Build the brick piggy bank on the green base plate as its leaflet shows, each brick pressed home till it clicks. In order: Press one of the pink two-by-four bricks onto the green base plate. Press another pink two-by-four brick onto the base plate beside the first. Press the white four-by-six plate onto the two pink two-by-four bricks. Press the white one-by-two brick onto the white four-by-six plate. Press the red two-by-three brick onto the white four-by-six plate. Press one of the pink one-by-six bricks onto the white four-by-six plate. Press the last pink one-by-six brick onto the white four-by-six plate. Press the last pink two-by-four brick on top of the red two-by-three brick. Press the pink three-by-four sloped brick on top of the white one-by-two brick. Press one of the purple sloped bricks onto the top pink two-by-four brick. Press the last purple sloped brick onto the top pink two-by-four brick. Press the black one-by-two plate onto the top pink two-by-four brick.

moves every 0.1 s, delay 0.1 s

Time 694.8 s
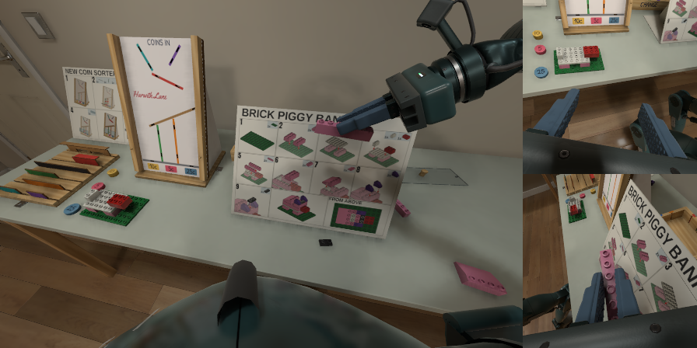C543 R538538323425560527534500594014e631537265 L381558272544564563582500442073e400504178 E495543

B496530529
B497526526
R501500500 B497522522
B498519518
B498515514
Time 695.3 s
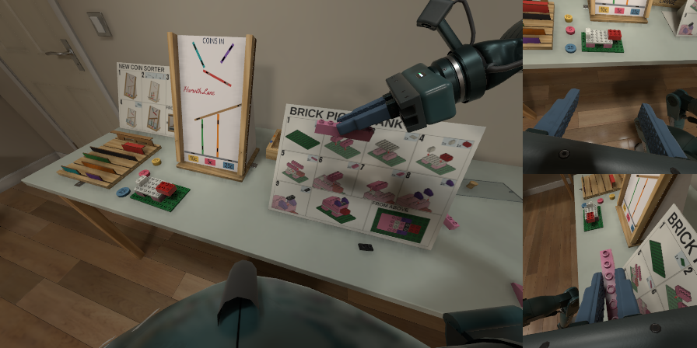C543 R538538323425560527534500594014e631537265 L381558272544564563582500442073e400504178 E495543

B499510510
B500505505
hold
hold
hold
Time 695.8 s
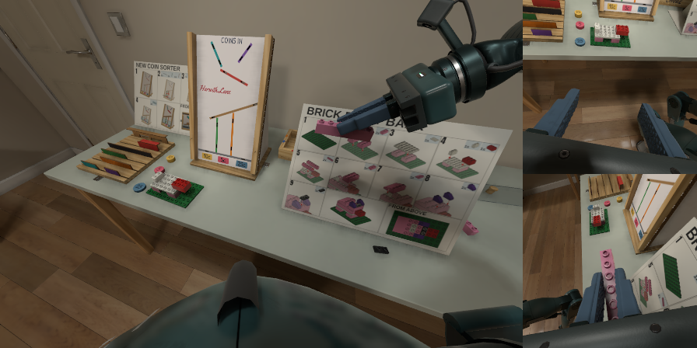C543 R538538323425560527534500594014e631537265 L381558272544564563582500442073e400504178 E495543

hold
hold
R490504504
R479508509
R467513515
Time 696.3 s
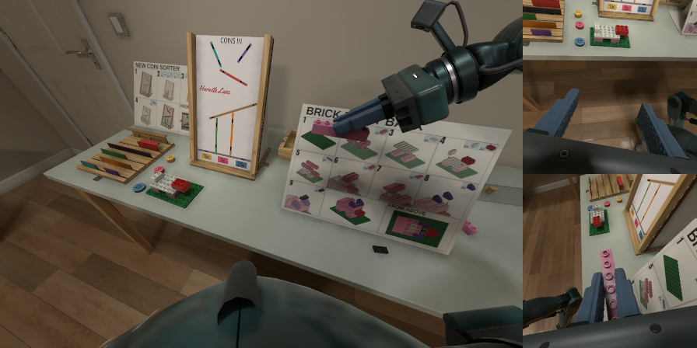C543 R535539325425560527534500594014e631537267 L381558272544564563582500442073e400504178 E495543

R460515517
R454516517500501501500
R452516517
R451517515
R450518514e467498537
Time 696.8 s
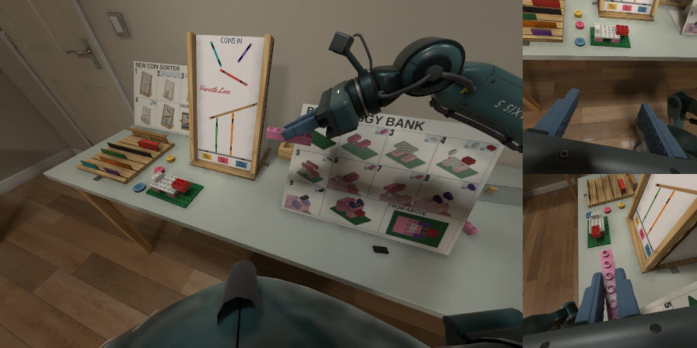C543 R513547334425560528535500594014e620539287 L381558272544564563582500442073e400504178 E495543

R451518512501501500500
R450518510
R449519509500501501500
R450518508
R450518507
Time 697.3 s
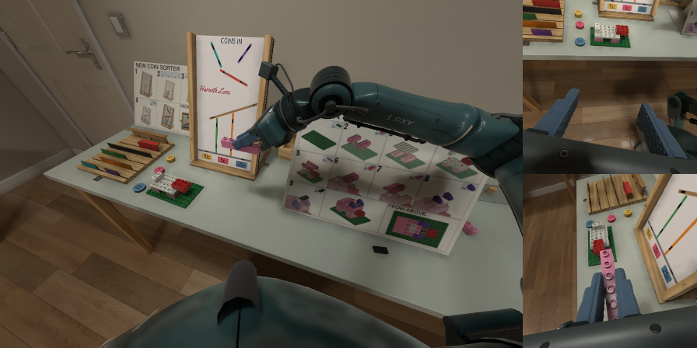C543 R486558340425560529536500593014e600540305 L381558272544564563582500442073e400504178 E495543

R449518507500501500500
R449519506500502500500e453504518
R449519505 Le500501500
R450519505
R450518505
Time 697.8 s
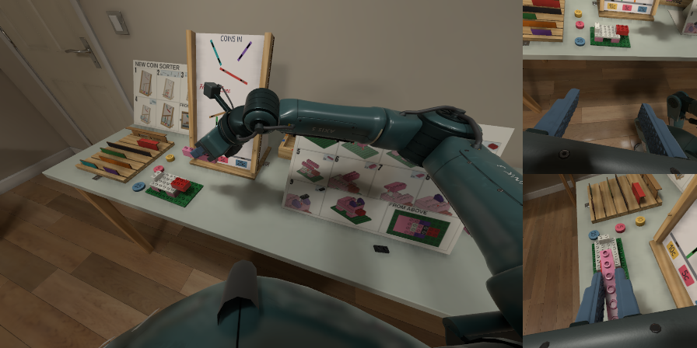C543 R459567344426560530538500593014e576542315 L381558272544564563582500443073e400504178 E495543

R450521505500501501500
R449520505
R450521504500502500500
R452522503
R464522502
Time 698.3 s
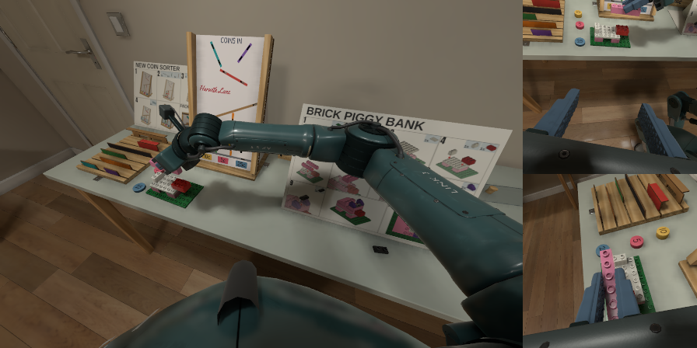C543 R432578346427560531539500592014e549548317 L381558272544564563582500442073e400504178 E495543

R477521501
R488518501
R496514500
R500510500
R501506500
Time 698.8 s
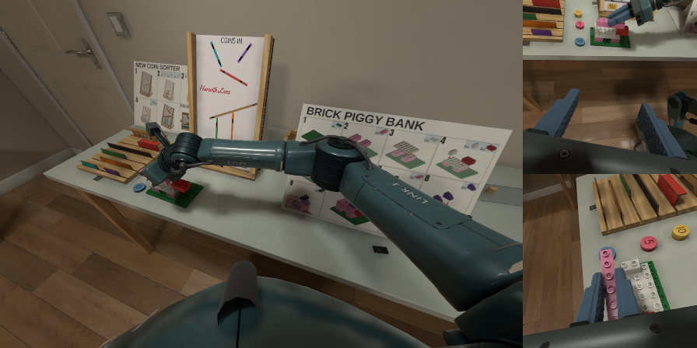C543 R423588346427560532540500592014e537554313 L381558272544564563582500442073e400504178 E495543

hold
R500501500
hold
hold
R499508502
R499516503
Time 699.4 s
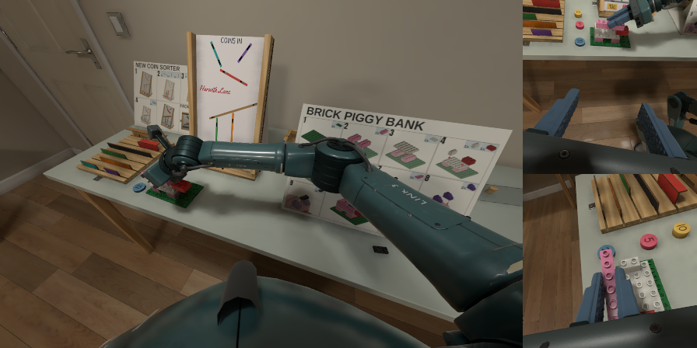C543 R423589347427560532540500592014e537554313 L381558272544564563582500442073e400504178 E495543

R499519502
R500514501
R500509501
R501505502
R501503501
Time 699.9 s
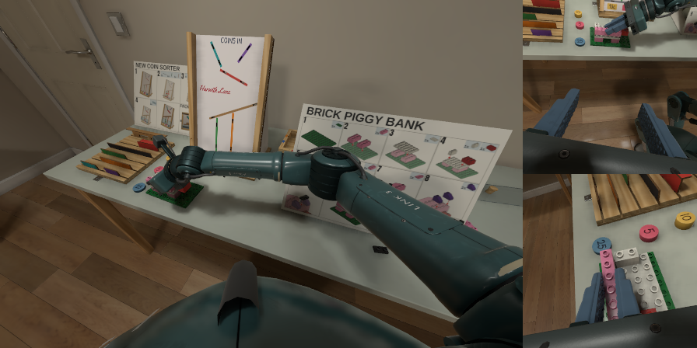C543 R423597348427560532540500592014e536558312 L381558272544564563582500442073e400504178 E495543

R500503500
R500502500
R500503500
hold
hold
R501507500500501499500
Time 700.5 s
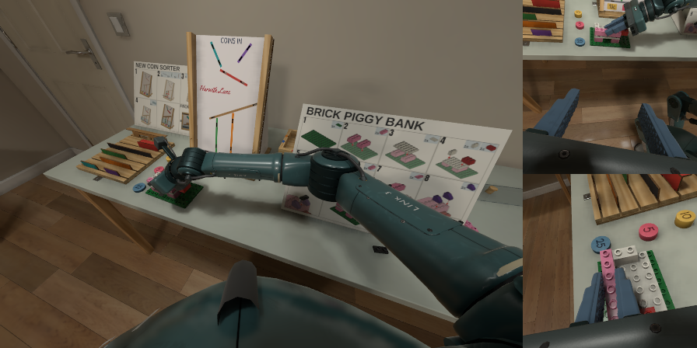C543 R423598348427560532540500592014e536559312 L381558272544564563582500442073e400504178 E495543

R501512501499501498500
R502515501
R502517501498501497500
R503517501
R503515501
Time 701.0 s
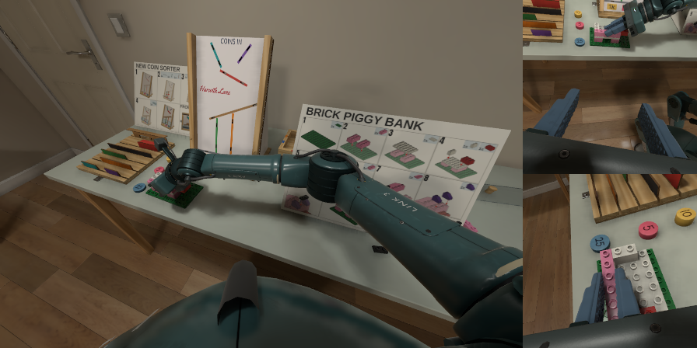C543 R423599348427561532540500591014e535560312 L381558272544564563582500442073e399504178 E495543

R502509501499500498500e500499500
R500503500500500500500e501497501
R500501500
R500501500500500500511
hold
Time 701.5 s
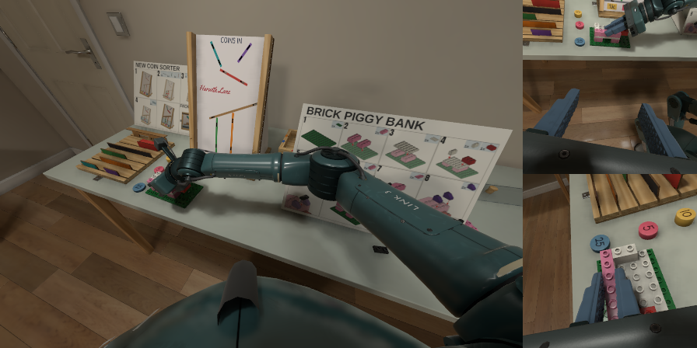C543 R423598348427561532540500591016e536558312 L381558272544564563582500442073e400504178 E495543

hold
hold
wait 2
R500488500
R501474500500500500517
R501459501
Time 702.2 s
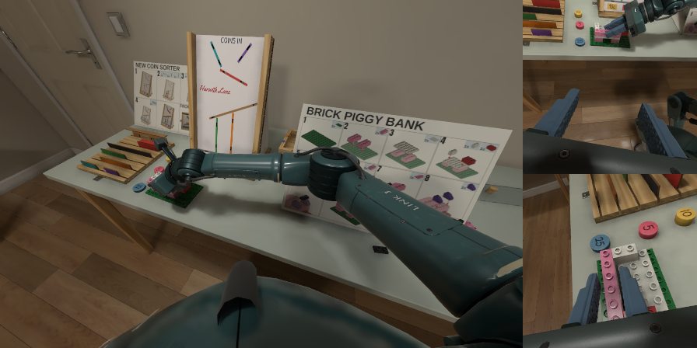C543 R423597348427561532540500592025e536558312 L381558272544564563582500442073e400504178 E495543

R502451501
R503444501500502500500
R505444501500504499500
R506443501500505499500
R508444500500506500500
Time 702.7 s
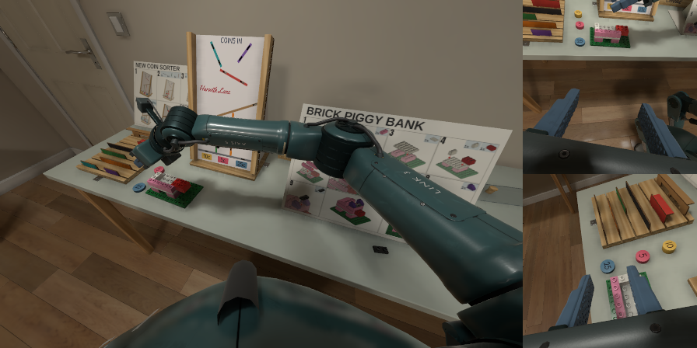C543 R425571348428561534543500590042e537544315 L381558272544564563582500442073e400504178 E495543

R511444501500506500500
R513444501500506500500
R516446500500506500500
R520447499501507500500
R525450499501507500500e514468496
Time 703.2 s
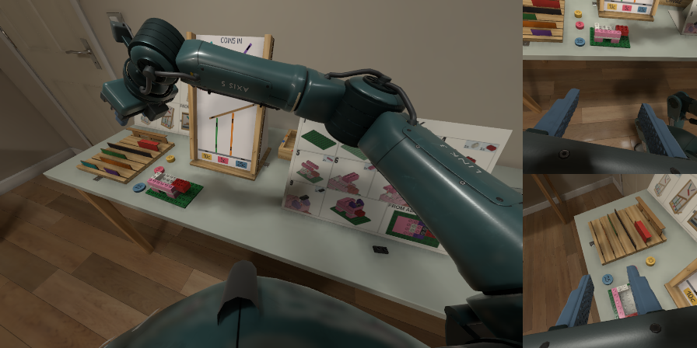C543 R431541347432561542552500585042e540528314 L381558272544564563582500442073e400504178 E495543

R529451498500506500500e519468495
R534456497500506500500e522474496
R540461496500506500500
R546467495500506500500
R549474495500506500500
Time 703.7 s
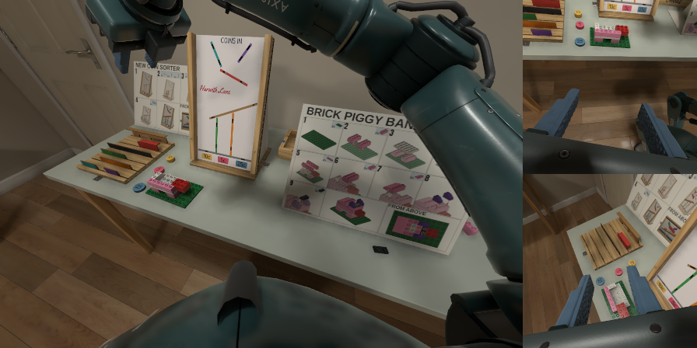C543 R448516345437560550562500578042e551513312 L381558272544564563582500442073e400504178 E495543

R553483494500507499500
R556490493499507499500
R558497493499506500500
R558502493500506500500
R558506493500506499500
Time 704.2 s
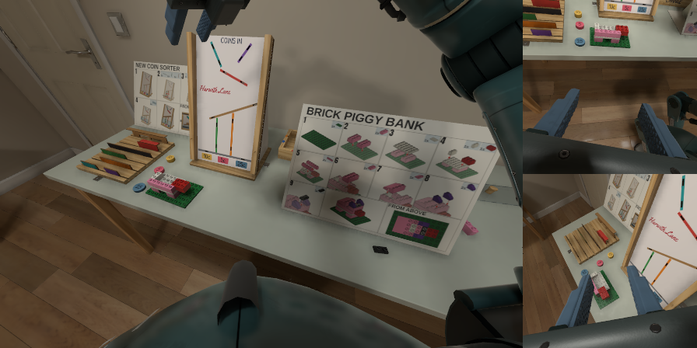C543 R476507341443560556571500571042e573510310 L381558272544564563582500442073e400504178 E495543

R558507493499506499500
R558507493499506500500
R558507493500506500500
R558507493500507499500
R557506493499506499500e543512471
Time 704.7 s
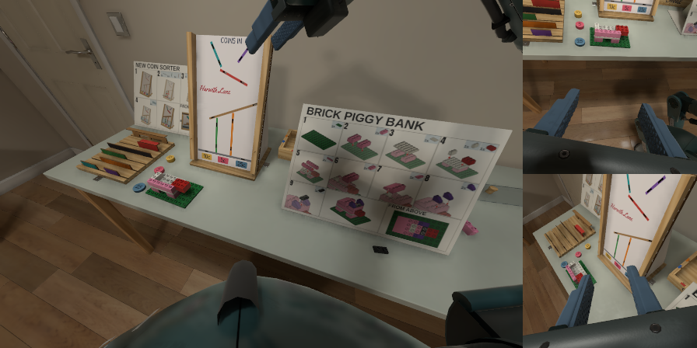C543 R507510337450560563578500562042e599516301 L381558272544564563582500442073e400504178 E495543

R557506493499506499500
R557506493500506500500
R557506493500506500500
R557505493500506499500
R557505493499507499500
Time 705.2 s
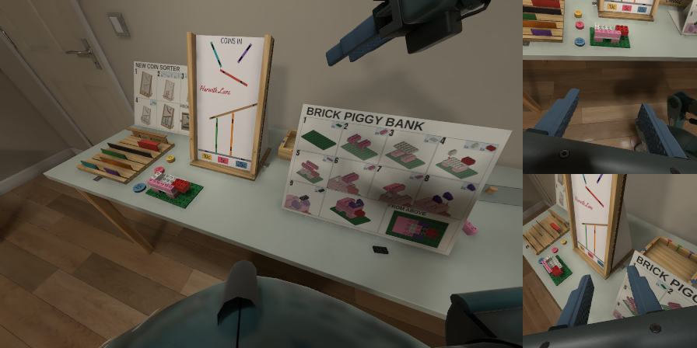C543 R537513332457560568585500553042e620525283 L381558272544564563582500442073e400504178 E495543

R558506493499507499500
R558506493500506500500
R558506493500506500500
R557505493500506499500
R558505492500506499500
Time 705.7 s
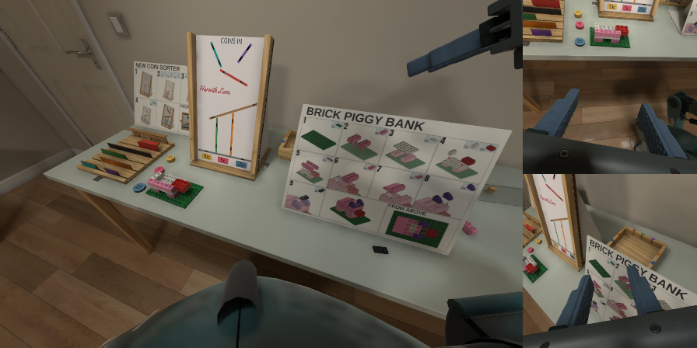C543 R568516328465560572590500544042e633534258 L381558272544564563582500442073e400504178 E495543

R558506492500506500500e506512456
R558507493500506500500
R557510493499506500500
R556513492499507499500
R554519492500507499500e495511465
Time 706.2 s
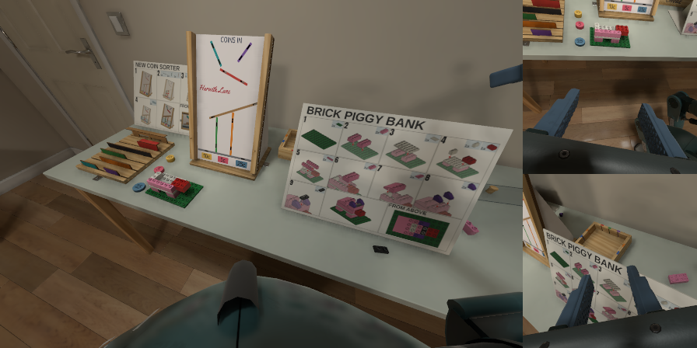C543 R599520323472560575594501534042e635540234 L381558272544564563582500442073e400504178 E495543

R551525493500506500500e494513468
R548531493500506500500
R544536493500506499500
R539542493500506499500
R534546494500506500500e489511473
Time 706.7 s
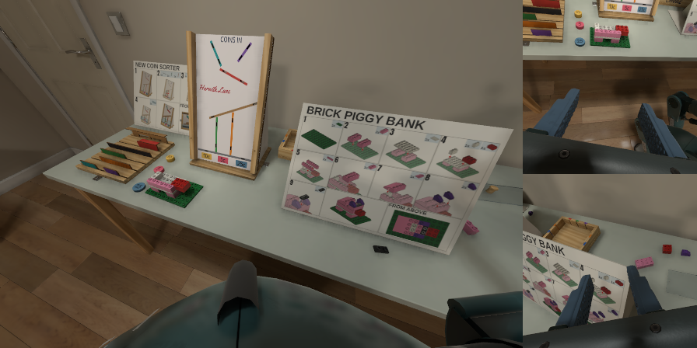C543 R625534319481560578597500523042e632546216 L381558272544564563582500442073e400504178 E495543

R528549494500506500500e489512477
R523551495500505500500e489512479
R518553496500505500500e490511483
R515554496500506500500e490510484
R511556496500506500500e491509487
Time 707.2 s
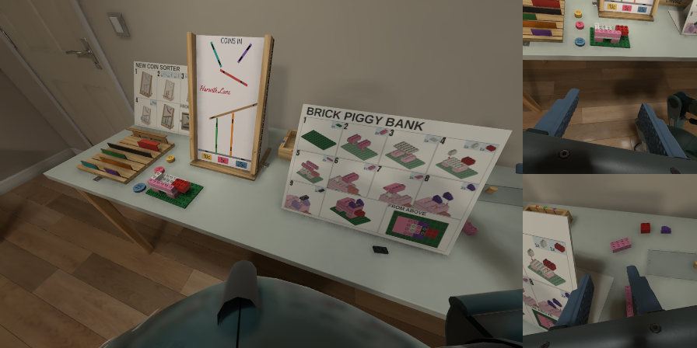C543 R639561317489560580599500513042e626552205 L381558272544564563582500442073e400504178 E495543

R508555497500506500500e493507491
R505553498500505500500e494509493
R503548498500505500500e496508497
R502536499e498505499
R501525499500502500500e499503500
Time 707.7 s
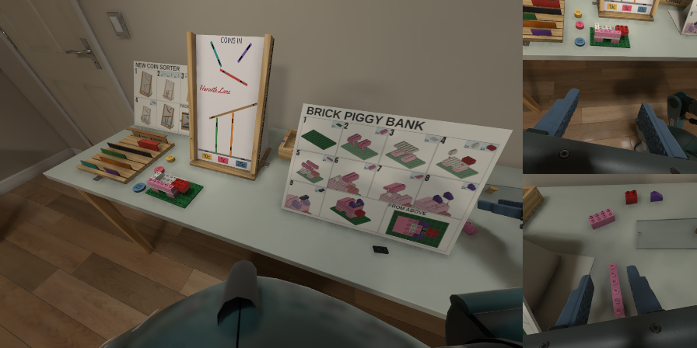C543 R643590315497560580600500503042e622557200 L381558272544564563582500442073e400504178 E495543

R500513499e499503500
hold
hold
hold
hold
R499504507499500500487
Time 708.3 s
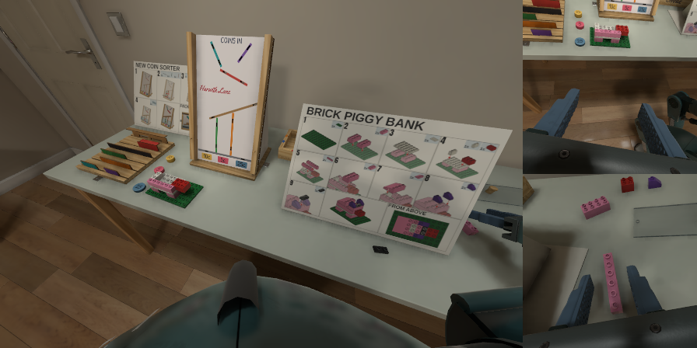C543 R643597315499560580600500501042e622558199 L381558272544564563582500442073e400504178 E495543

R498510512
R498517514
R499521511500500499500
R499520507e503505508
R499515502
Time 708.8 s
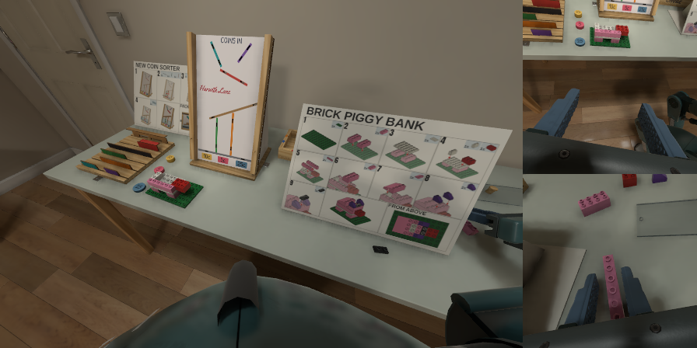C543 R643603320499561580600500501029e625557205 L381558272544564563582500442073e400504178 E495543

R500508500
hold
hold
R500500499500500500471
hold
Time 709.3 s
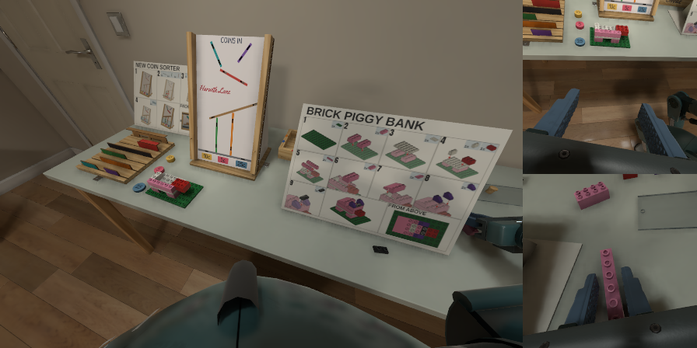C543 R643607321499560580600499501029e625559206 L381558272544564563582500442073e400504178 E495543

hold
hold
hold
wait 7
R501488500500499500500
R502475500499498500500
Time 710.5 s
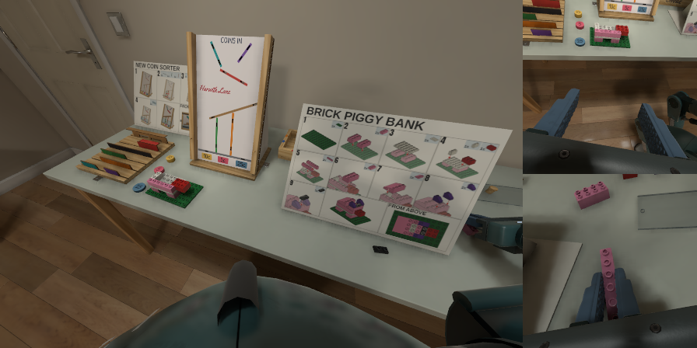C543 R643607321499560580600499501014e625559205 L381558272544564563582500442073e400504178 E495543

R502462500497497500500e502491499
R502455500495496500500e504490503
R503448500495496500500e506489508
R503447500495495499500e507489510
R502446501495495499500e509488516
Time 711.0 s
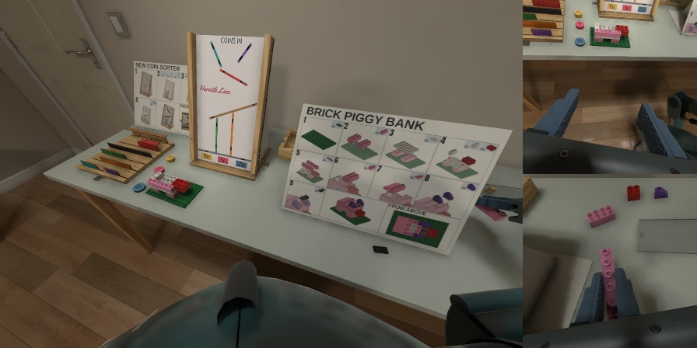C543 R644587320495565576600500507014e627554206 L381558272544564563582500442073e400504178 E495543

R501446501494495499500e510488519
R500447502494495499500e510489522
R498446502495494499500
R496446503495494499500
R495446504495495499500
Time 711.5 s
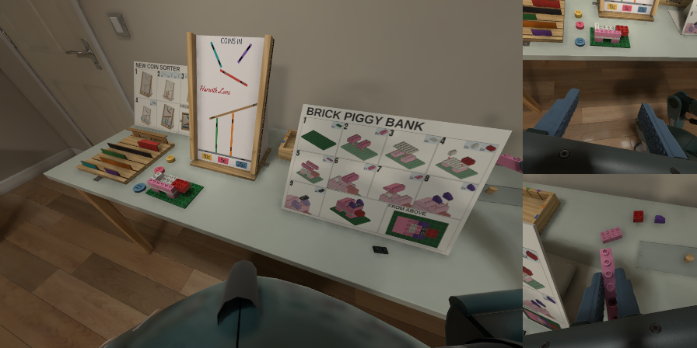C543 R644558321488572569598500518014e632548217 L381558272544564563582500442073e400504178 E495543

R492446506496495499500
R488448508496495499500
R483451510496495499500
R476453513496495499500
R468463516496495498500
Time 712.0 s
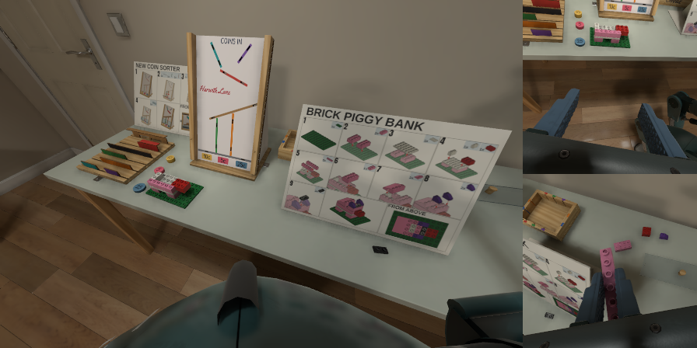C543 R638529324482577561596500528014e636540239 L381558272544564563582500442073e400504178 E495543

R460472519497495498500
R454487521497494499500
R450498522497494500500
R448505521498494499500
R447506520498494499500e492494522
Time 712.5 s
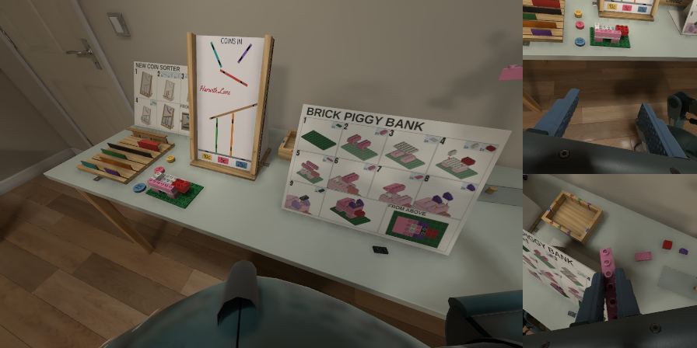C543 R617517334478582554593500538014e633533260 L381558272544564563582500442073e400504178 E495543

R447506518498494500500e491492522
R447504516498494500500
R445503515499494500500
R446502515499494500500
R445502514499494500500
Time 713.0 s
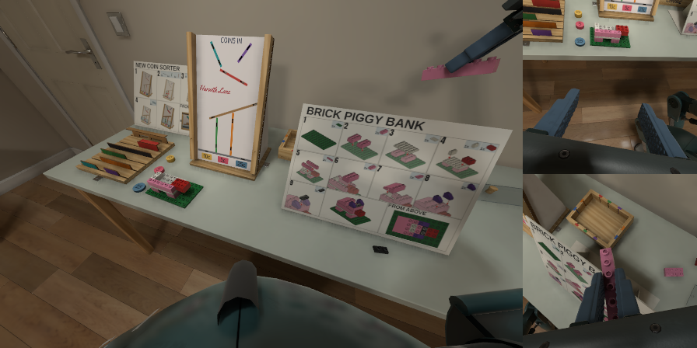C543 R589519343475584548588500547014e627530273 L381558272544564563582500442073e400504178 E495543

R446501513499495500500
R445500513500495500500
R446499512500494500500
R445499512500494501500e474489526
R449499511501495501500
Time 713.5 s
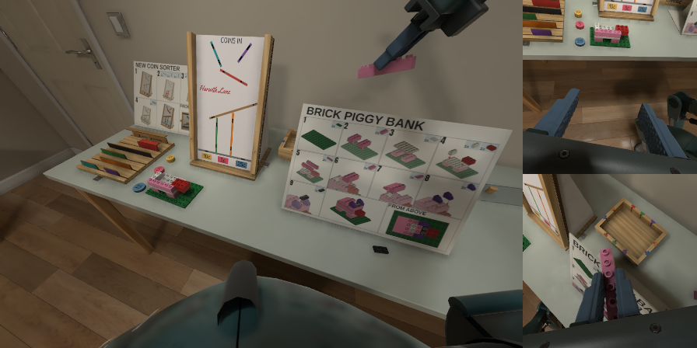C543 R560519351471585544583500556014e615525290 L381558272544564563582500442073e400504178 E495543

R468499506501497500500
R488500502
hold
R501500500500500501500
R497500501500499501500
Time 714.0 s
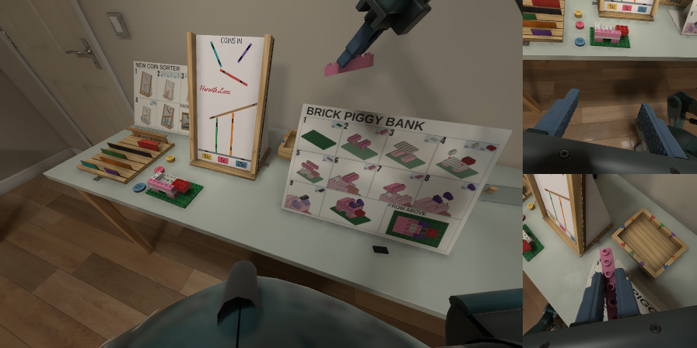C543 R545519354469584543580499560014e608522296 L381558272544564563582500442073e400504178 E495543

R478499504500497500500
R456498508501495500500
R444498511501495501500
R444497511501495502500
R444497510502494502500
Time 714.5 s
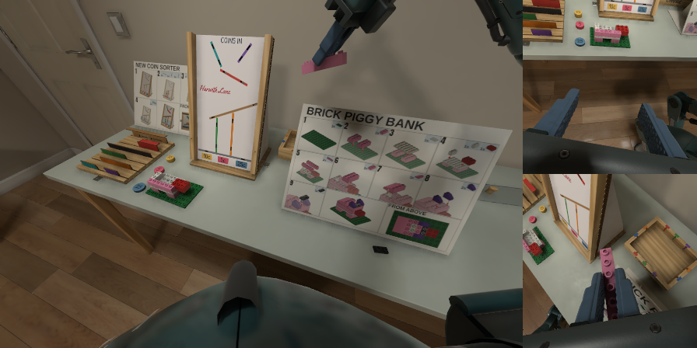C543 R531519357465584542577500564014e599520303 L381558272544564563582500442073e400504178 E495543

R444498509502494501500
R444499509502495502500
R444499509503495503500
R444502508503494503500
R444505507503494503500
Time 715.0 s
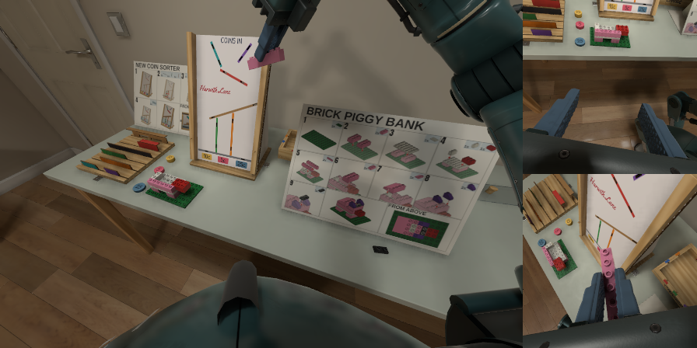C543 R501518363459582541570500571014e577516311 L381558272544564563582500442073e400504178 E495543

R445510506502494503500
R446513506502495503500
R447517505503495503500
R448522503503494504500
R451527501503494504500
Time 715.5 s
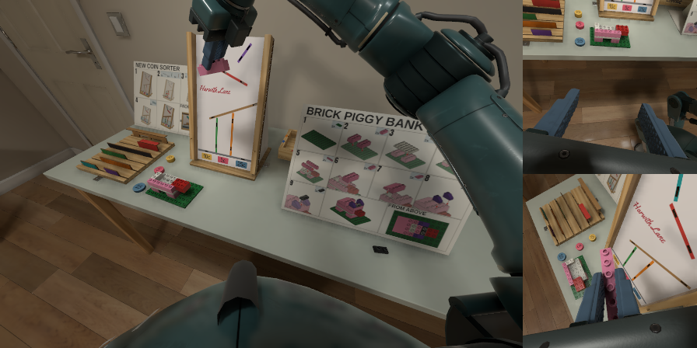C543 R471523366451578539562500578014e556518314 L381558272544564563582500442073e400504178 E495543

R454531500503494505500
R458535499503495505500
R462539497503495505500
R466543495503494504500
R470546493502494505500
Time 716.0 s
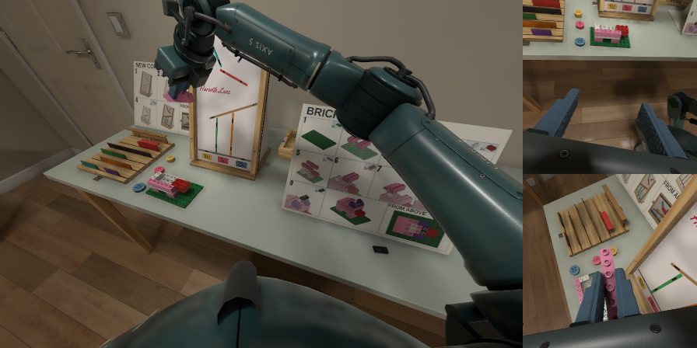C543 R448541367441572538554500584014e543528315 L381558272544564563582500442073e400504178 E495543

R474547493502494505500
R478549492502494505500
R481550491502495505500
R484552489502495505500
R488552489502495505500
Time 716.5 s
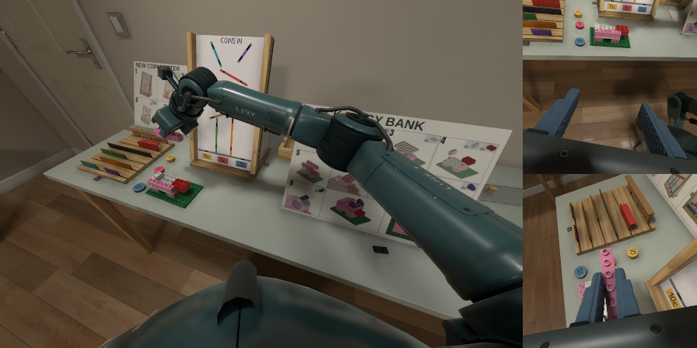C543 R434567364432565534545500589014e539545315 L381558272544564563582500442073e400504178 E495543

R491551490502496504500
R494545491
R496536493
R498525496
R500517499
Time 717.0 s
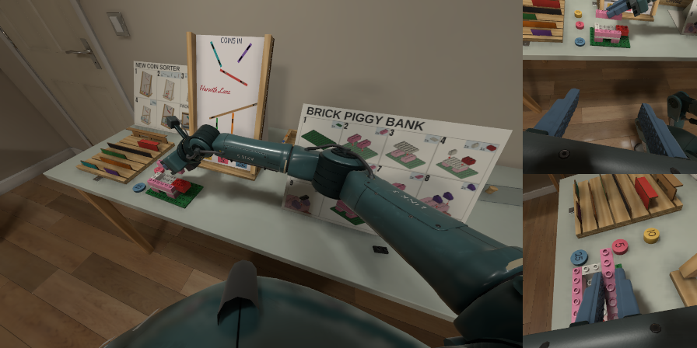C543 R429591359427560532540500592014e539560313 L381558272544564563582500442073e400504178 E495543

R501511500
R500506500
R500502500
hold
hold
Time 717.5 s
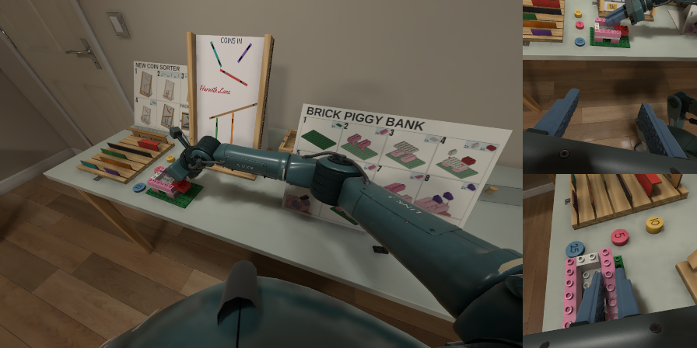C543 R429597359427561532540500592014e538563312 L381558272544564563582500442073e400504178 E495543

R498500499
R496500498
R497501498
hold
R500502500
R500502500
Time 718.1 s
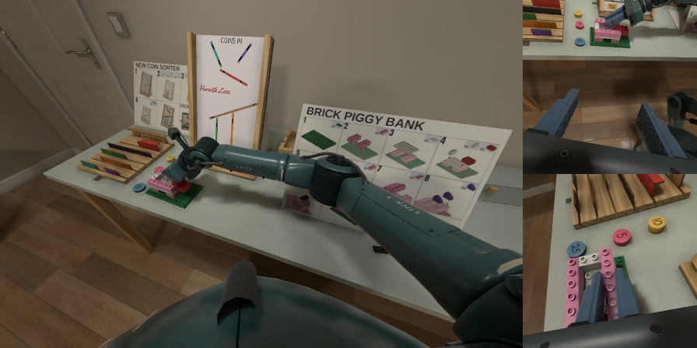C543 R428597358427561532540500592014e537563311 L381558272544564563582500442073e400504178 E495543

R500503500
R500503500
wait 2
R501508500
R501513500499500499500
R502517500498500498500
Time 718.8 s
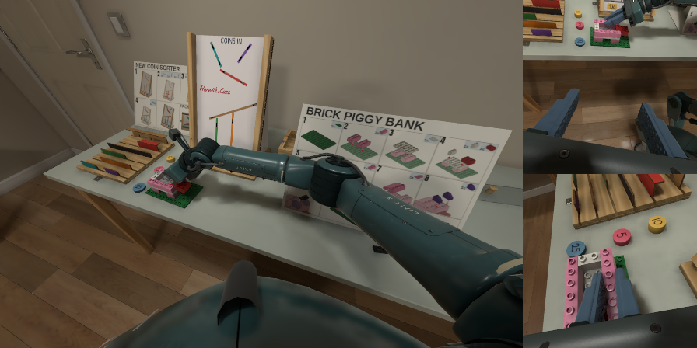C543 R428598359427560532540499592014e537563311 L381558272544564563582500442073e400504178 E495543

R503519501498501497500
R503520501
R503518501
R501511500498500498500
R500504500499500499500
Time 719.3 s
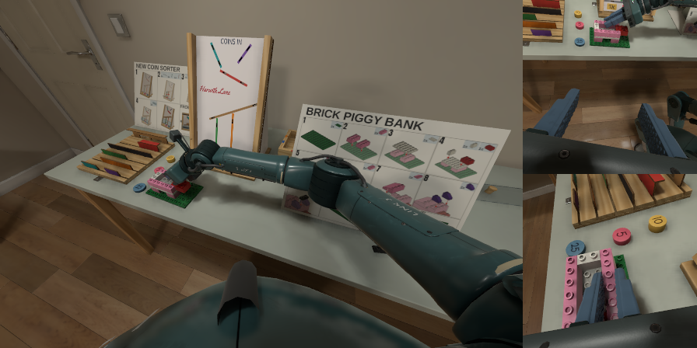C543 R428599359427560532540500592014e537564311 L381558272544564563582500442073e399504178 E495543

R500503500
R500502500499500499511
hold
hold
R500500499500500500500
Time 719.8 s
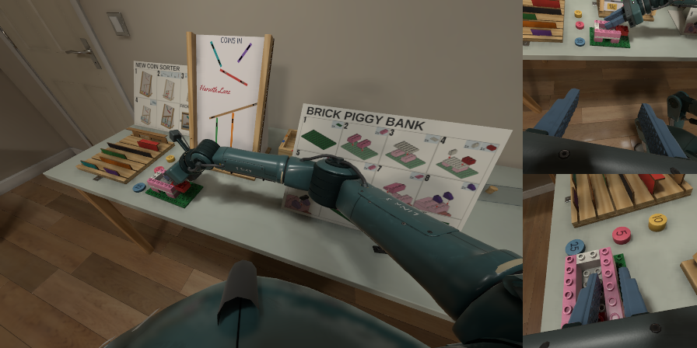C543 R428599358427560532540500592025e537564311 L381558272544564563582500442073e400504178 E495543

hold
hold
hold
R500488501
R501474501500501500540
R501460501500502500540
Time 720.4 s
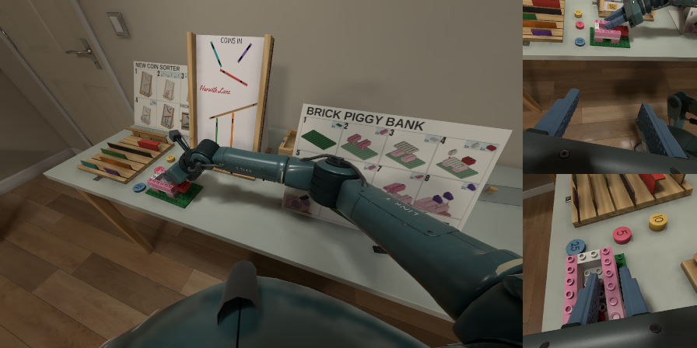C543 R428598358427560532540500592025e538563311 L381558272544564563582500442073e400504178 E495543

R502452502500503501540
R503445502501503501540
R505443502501504501537
R506444502500505501500
R508445503500505501500
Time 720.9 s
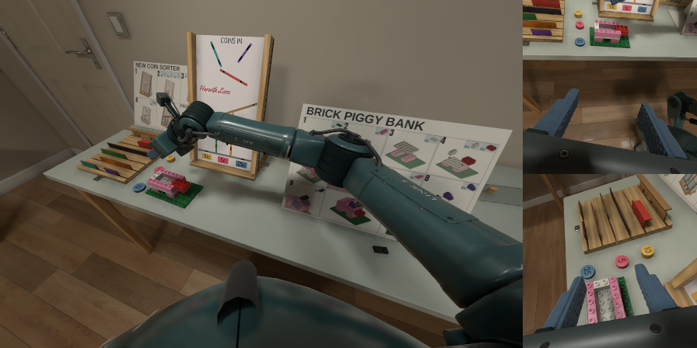C543 R430572359428559536545500589065e540551315 L381558272544564563582500442073e400504178 E495543

R511445503501505501500
R514446504501504501500
R517447505500504501500
R520447505500505501500
R525451504501505500500
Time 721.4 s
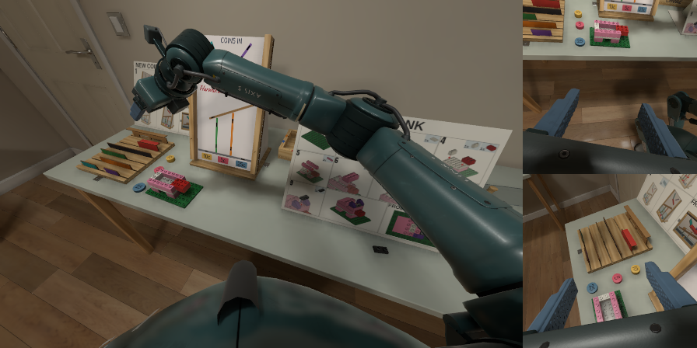C543 R436542360430557543552500585084e543535316 L381558272544564563582500442073e400504178 E495543

R530454505501505500500
R537458506501505501500
R542464507500504501500
R548472508500504500500
R551479508500505500500e538491498
